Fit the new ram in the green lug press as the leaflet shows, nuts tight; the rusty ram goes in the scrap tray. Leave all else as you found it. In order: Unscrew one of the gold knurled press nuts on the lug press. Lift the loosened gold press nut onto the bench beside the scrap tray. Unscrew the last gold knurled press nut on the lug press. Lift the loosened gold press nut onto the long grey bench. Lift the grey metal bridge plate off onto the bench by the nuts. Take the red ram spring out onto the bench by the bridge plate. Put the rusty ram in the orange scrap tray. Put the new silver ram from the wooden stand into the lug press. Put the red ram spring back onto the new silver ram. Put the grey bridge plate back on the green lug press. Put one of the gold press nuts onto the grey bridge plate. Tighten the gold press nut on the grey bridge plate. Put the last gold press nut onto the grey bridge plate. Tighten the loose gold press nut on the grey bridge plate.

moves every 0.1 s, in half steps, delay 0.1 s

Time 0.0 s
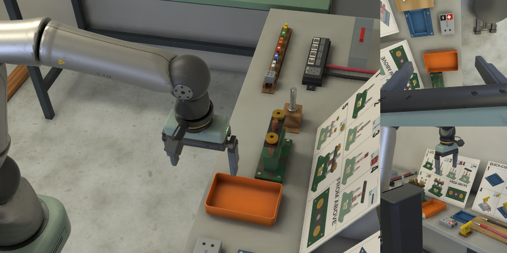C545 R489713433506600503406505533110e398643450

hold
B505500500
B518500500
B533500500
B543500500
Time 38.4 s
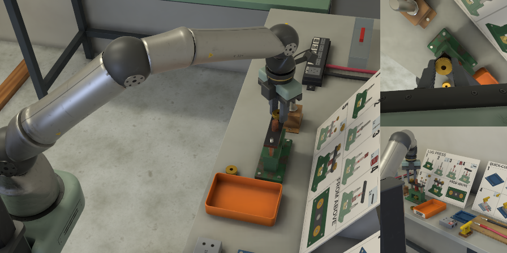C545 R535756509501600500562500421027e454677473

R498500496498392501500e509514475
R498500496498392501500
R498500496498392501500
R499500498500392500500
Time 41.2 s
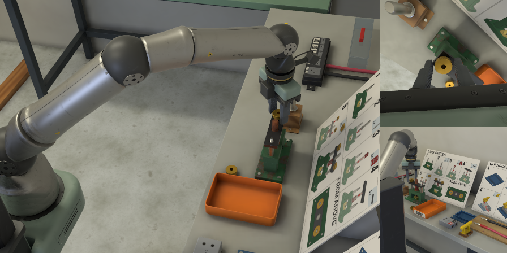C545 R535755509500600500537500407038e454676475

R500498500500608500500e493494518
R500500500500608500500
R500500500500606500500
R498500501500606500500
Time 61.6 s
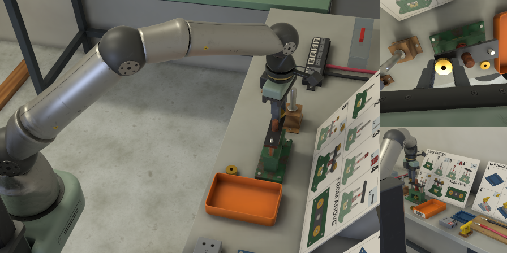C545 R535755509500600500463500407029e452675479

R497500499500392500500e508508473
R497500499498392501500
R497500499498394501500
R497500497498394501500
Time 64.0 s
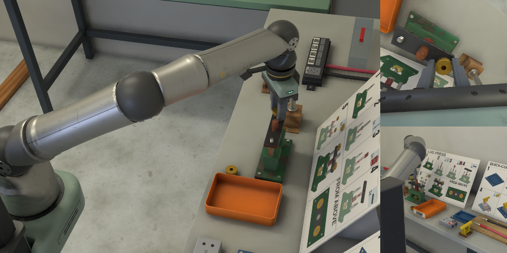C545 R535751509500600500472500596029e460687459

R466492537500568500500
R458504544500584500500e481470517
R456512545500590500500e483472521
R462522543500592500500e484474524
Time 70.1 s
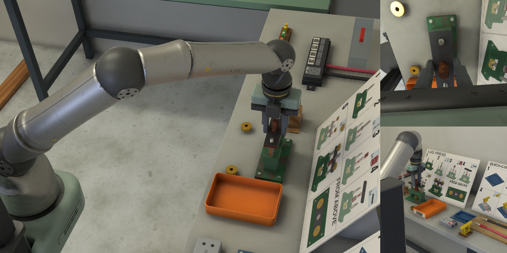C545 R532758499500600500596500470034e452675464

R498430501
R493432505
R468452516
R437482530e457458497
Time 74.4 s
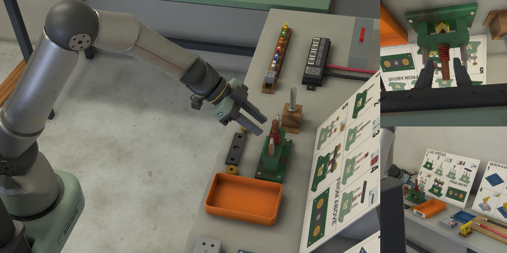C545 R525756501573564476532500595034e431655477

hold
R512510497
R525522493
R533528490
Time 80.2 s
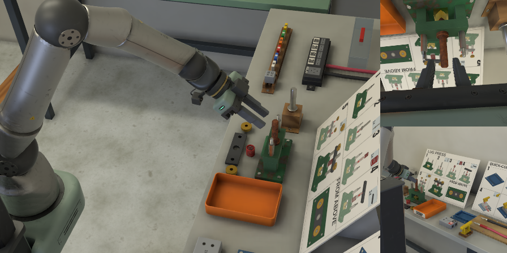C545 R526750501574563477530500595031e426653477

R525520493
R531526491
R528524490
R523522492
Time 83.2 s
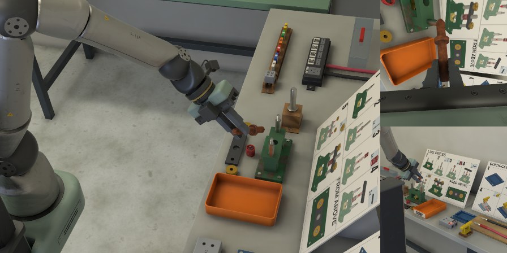C545 R511741479562573471568432475015e407644474

R476538460551564482500
R479540467551564482500
R484544474549566483500
R487548480549566483500
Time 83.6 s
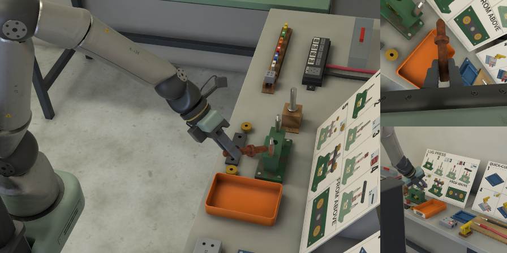C545 R506750471557577471533446423015e407644472

R491554489547566482500
R493558494547568482500
R497558499545566483500e545520494
R498554501541560484500
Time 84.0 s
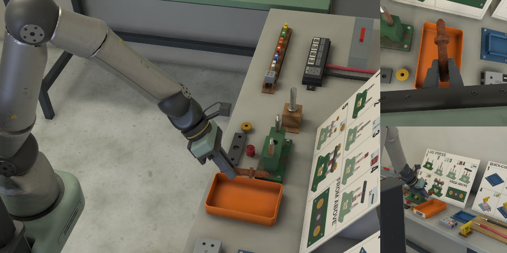C545 R504763469552580471482477404015e415647472

R500542500532546488500
R498526501521530493500
R498512501511516495500
hold
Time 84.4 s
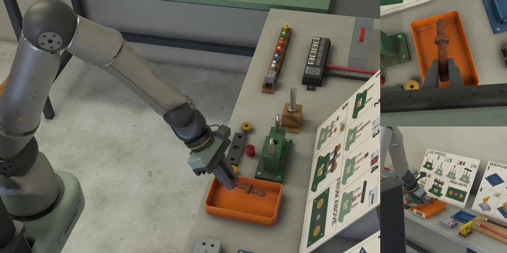C545 R504771469549583472452499412015e422650471

hold
hold
R500514500
R500530500
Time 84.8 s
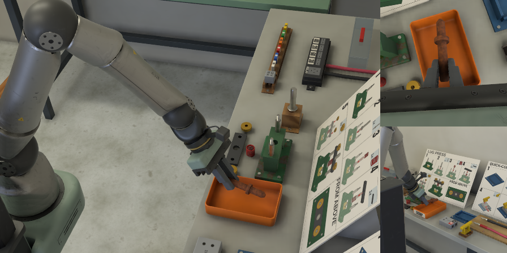C545 R504772469550582472451500413015e423650471

R502538499
R500536500
R500530500
R500524500
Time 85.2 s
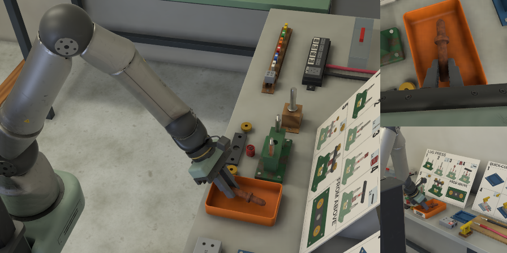C545 R504780469549582472451500413015e429654471

R500514500
hold
hold
hold
R500500500500500500512
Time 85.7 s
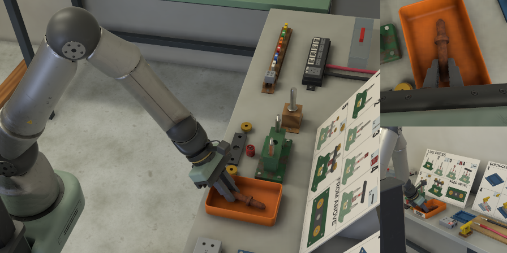C545 R504783469550582472451500413015e432656471

hold
hold
hold
hold
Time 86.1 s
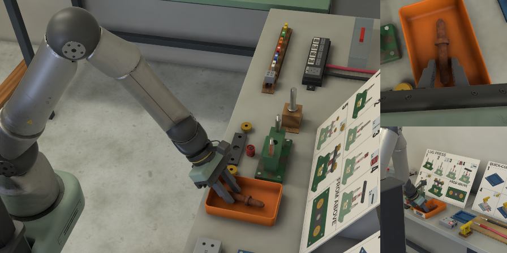C545 R504783469550582472451500413027e432656471

hold
R500470500
R502438504496496502500
R505422515483476505500
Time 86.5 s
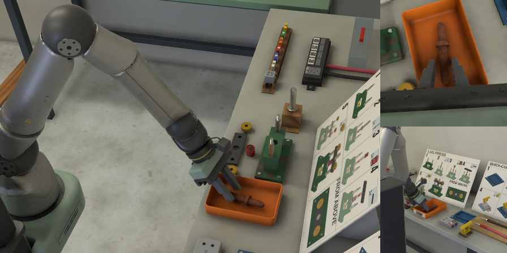C545 R504778469550582472452500412027e430655471

R513422529468452512500e450474504
R516430541459440516500
R518442547455434517500
R519454555453432516500
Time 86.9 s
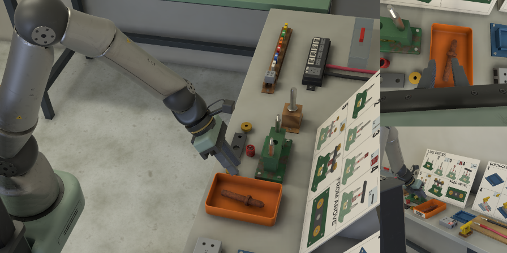C545 R507762476553580471487473404027e419649473

R521464559451434517503
R523472564449434518500
R525478568448436516500
R524480570448436516500e523512514
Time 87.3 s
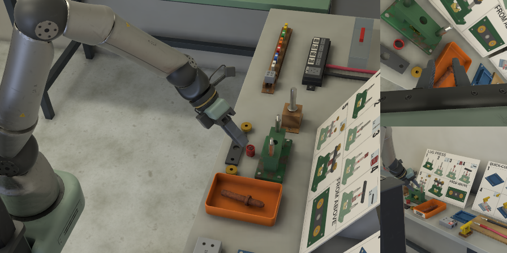C545 R512754490558576470538442428030e418648477

R526482570448436516500
R525484568448436516500
R526486571446436517503
R530490570446438517500
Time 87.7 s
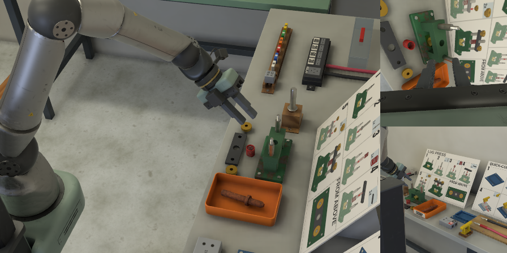C545 R517750505564571470569430483031e423651480

R533494566446438517500
R536498563445438515500
R543504560443440514500e542530521
R548512556441442515500e549538522
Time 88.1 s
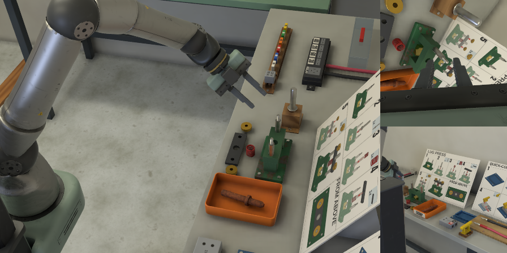C545 R525749520569567472571445545033e430656486

R551516552443442514500
R550518550444444511500
R548518545446450510500
R538514534458460509500
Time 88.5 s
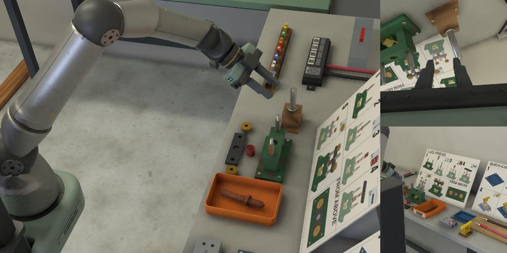C545 R536753532574562474545482587033e440664492

R525508522475474507500
R511504510488486503500
hold
R500500500
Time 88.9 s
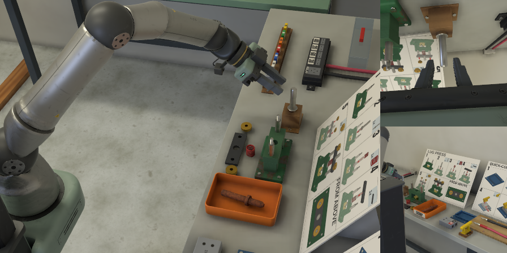C545 R541755536575561476530500595033e444669495

hold
R502502499
R513510494
R527520491
R535528489e527528497
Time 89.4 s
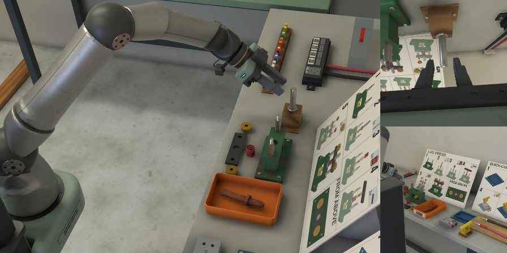C545 R542755535575561476530500595033e445670495

R535528489e527530497
R528524490e522524499
R521516493
R513508494
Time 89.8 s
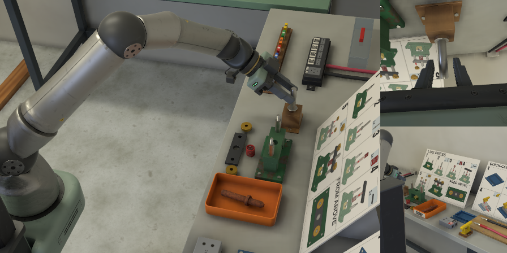C545 R549761533575561476530500595033e450676495

hold
hold
R500500500500500500467
hold
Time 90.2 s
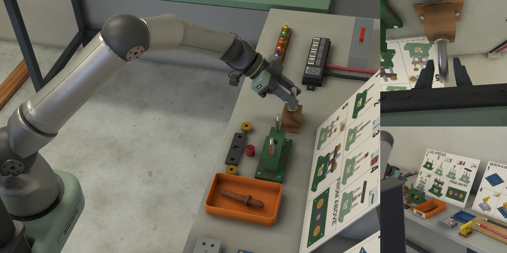C545 R551762533575561476530500595033e451677495

hold
hold
hold
hold
R500474500
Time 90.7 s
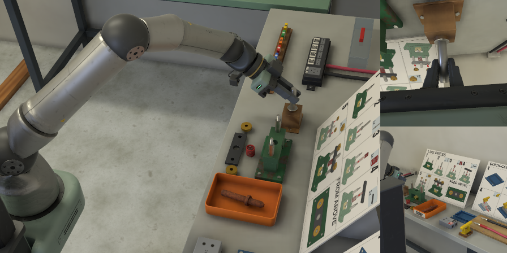C545 R551762532576561476530500595015e451677495

R500448500
R500430500
R500426500
R499416503e478472484
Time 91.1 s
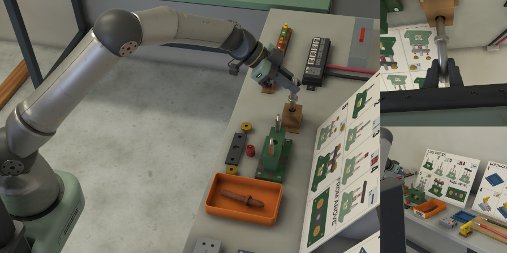C545 R551751532575561476530500595015e448673493

R497408499499500498500e477472482
R492408482
R482418464
R471446438
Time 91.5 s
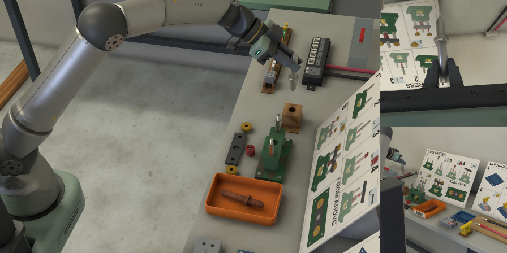C545 R549731530576561476530500595015e442666489

R464476417
R459492409
R457500410e448462459
R461516414
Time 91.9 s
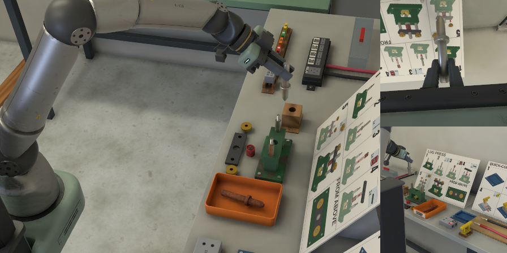C545 R541726512576560476530500595015e430655481

R465534424
R478558453
R491574480
R498566496
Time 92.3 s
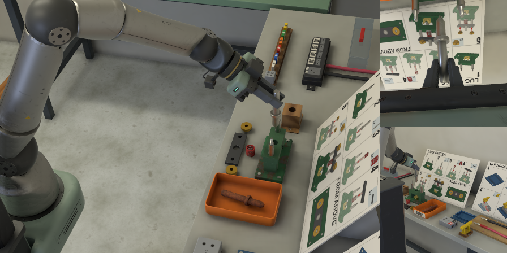C545 R535736498576561476530500595015e423651476

R498542501
R498520501
hold
hold
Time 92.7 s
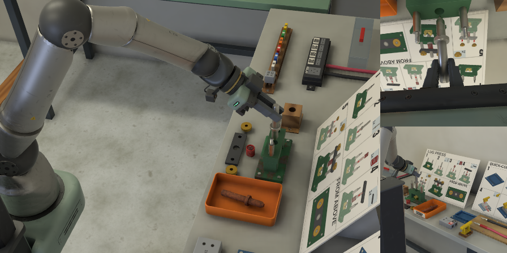C545 R535744498576561476530500595015e428654477

hold
R502510499
R500520500e515510494
R500528500
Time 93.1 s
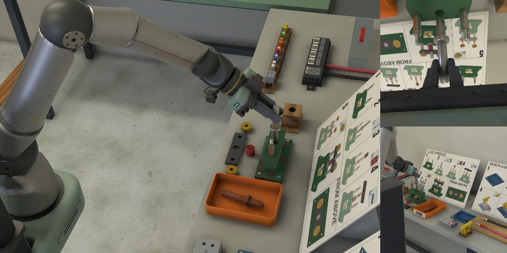C545 R535746498576561476530500595015e429654477

R499528498
R499532503
R500532500
R499530498
